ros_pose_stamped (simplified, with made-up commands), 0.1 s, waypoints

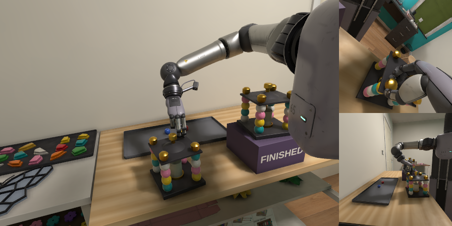R 359 -243 952, 0 -1 -100, -25 97 -1, 17, tips 12 25 104, 20 55 105, 5 54 105, -9 36 47. Base. Camera 255 316 1239, 22 -91 -36, -98 -20 -9
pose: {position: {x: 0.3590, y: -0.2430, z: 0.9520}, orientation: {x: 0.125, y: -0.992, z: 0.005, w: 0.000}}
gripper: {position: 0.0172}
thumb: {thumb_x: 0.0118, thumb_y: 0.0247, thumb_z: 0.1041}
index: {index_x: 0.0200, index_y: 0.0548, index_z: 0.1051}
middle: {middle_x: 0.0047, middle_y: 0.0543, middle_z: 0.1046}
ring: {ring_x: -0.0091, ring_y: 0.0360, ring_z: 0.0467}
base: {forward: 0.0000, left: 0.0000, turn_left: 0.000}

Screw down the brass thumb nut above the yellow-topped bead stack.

pose: {position: {x: 0.3578, y: -0.2423, z: 0.9514}, orientation: {x: -0.100, y: -0.995, z: -0.001, w: 0.001}}
gripper: {position: 0.0032}
thumb: {thumb_x: 0.0158, thumb_y: 0.0415, thumb_z: 0.0981}
index: {index_x: 0.0186, index_y: 0.0459, index_z: 0.1026}
middle: {middle_x: 0.0045, middle_y: 0.0465, middle_z: 0.1013}
ring: {ring_x: -0.0091, ring_y: 0.0360, ring_z: 0.0466}
base: {forward: 0.0002, left: -0.0004, turn_left: 0.001}
